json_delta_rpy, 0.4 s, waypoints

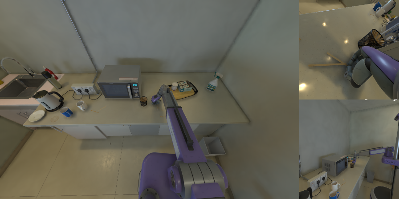R 667 154 0, 4 -19 -98, -20 96 -19, 0, tips 17 39 103, 20 52 101, 7 33 80, -8 30 72, -17 31 63. Base. Camera 32 177 879, 62 5 -78, 8 -100 0

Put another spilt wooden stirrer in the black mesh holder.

{"arm": {"position": {"x": 43.7, "y": 8.6, "z": 11.9}, "rotation": {"roll": 0.0, "pitch": -0.1, "yaw": 0.0}, "thumb": {"thumb_x": 0.6, "thumb_y": 3.9, "thumb_z": -1.9}, "index": {"index_x": 1.0, "index_y": -2.9, "index_z": -1.0}, "middle": {"middle_x": 0.0, "middle_y": -0.6, "middle_z": -4.4}, "ring": {"ring_x": 0.1, "ring_y": -0.5, "ring_z": -5.5}, "little": {"little_x": 1.0, "little_y": -0.1, "little_z": -1.7}}, "base": {"forward": 0.0, "left": -0.1, "turn_left": 0.0}}
